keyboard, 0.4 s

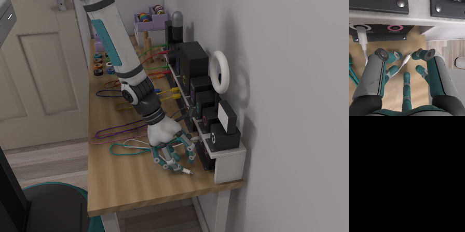R 5 638 632, 45 87 -21, -65 15 -74, 46, tips 0 -31 147, 29 -10 147, 18 25 147, -19 25 146, -30 -9 147. Base. Camera 682, -1 60 80, 100 2 0

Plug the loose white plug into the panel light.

> d5 f16 s3 e2 x12 thumb 0 6 0 index -4 1 0 middle -3 -4 0 ring 5 -6 0 little 6 1 0
